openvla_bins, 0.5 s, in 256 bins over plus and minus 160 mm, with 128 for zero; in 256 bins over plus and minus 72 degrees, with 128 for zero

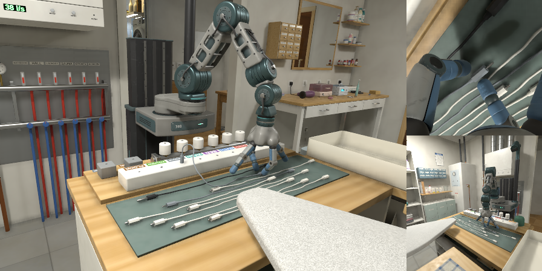R 202 116 959, -4 96 28, 52 26 -81, 20, tips 0 -19 158, 124 0 138, 0 20 158, -124 0 138. Base. Camera 1180, 4 -96 -28

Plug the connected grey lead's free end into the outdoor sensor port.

125 128 132 128 128 128 32 128 128 128 128 128 128 128 128 128 128 128 128 128 128 128
